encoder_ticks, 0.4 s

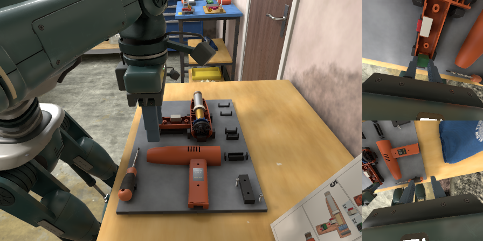R joints 104 62 -89 123 -77 98 -118, 366 -243 253, 0 0 -100, -2 -100 0, 41. L joints 102 21 -124 124 -98 60 102, 314 70 66, 2 1 -100, 0 -100 -1, 26. Torso joints 402. Base. Camera 419 -579 497, -2 82 -57, 100 -1 -4
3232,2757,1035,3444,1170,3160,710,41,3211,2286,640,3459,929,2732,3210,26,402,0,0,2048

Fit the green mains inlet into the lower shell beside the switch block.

3232,2757,1035,3444,1170,3160,710,41,3200,2283,633,3452,919,2727,3211,15,402,0,0,2048
